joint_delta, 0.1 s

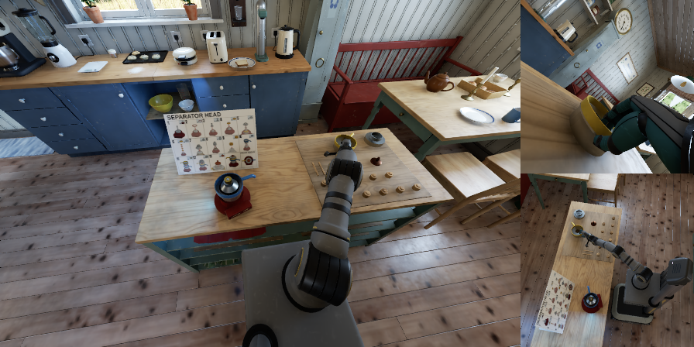R joints 30 72 -9 58 5 -19 6, 640 -407 54, 42 -33 -85, 66 -52 53, 16, tips 12 25 104, 18 53 105, 4 54 105. Torso joints 560. Base. Head -8 52. Camera 14 147 725, 61 -9 -79, -15 -99 0

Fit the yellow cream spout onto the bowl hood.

R500500500500500500500493t500504500i500495500m500496500 B500500500
